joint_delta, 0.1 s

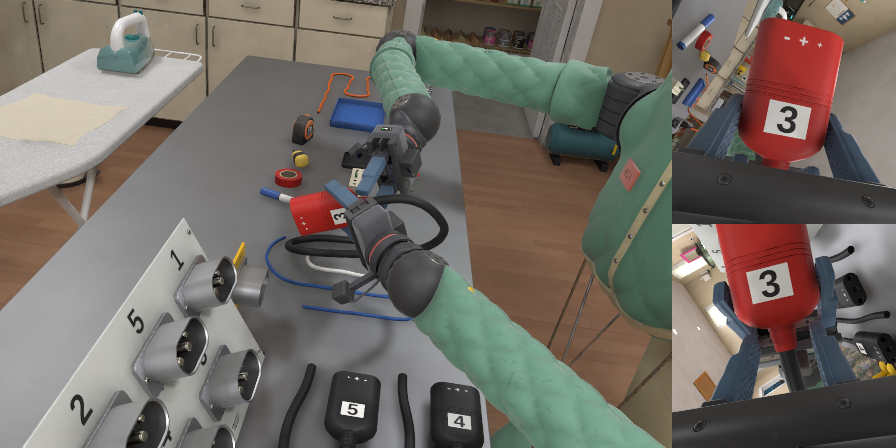R joints 89 37 -87 127 -136 34 154, 654 142 210, 40 85 -34, -35 -20 -91, 45. L joints 65 67 -70 127 -36 3 50, 696 136 194, 47 -88 3, 35 22 91, 69. Torso joints 538. Camera 768 971 652, -7 -86 -50, -100 3 9

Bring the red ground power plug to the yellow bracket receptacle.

R484522521518519507475500 L499500500500501501500490 T502
